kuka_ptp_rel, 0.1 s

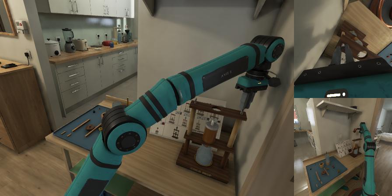R joints 69 25 46 0 110 -89, 348 -740 381, 0 0 -100, -34 94 0, 14. Base. Camera -217 -338 676, 90 -1 -44, 1 -100 4

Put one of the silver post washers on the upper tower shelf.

PTP_REL {A1 0.01, A2 -0.08, A3 0.24, A4 0.00, A5 -0.16, A6 -0.01}
GRIP(7.4)
